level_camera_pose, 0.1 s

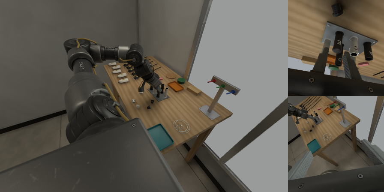R 355 162 31, -7 59 80, 99 10 1, 110. L 88 448 582, 45 84 30, -58 2 81, 33. Camera 528, 0 66 75, 100 0 0
R589540258493559580599510501110 L522612395545584530442502581033

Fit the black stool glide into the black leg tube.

R589540257493559581599510501110 L519602393545584530442502581033
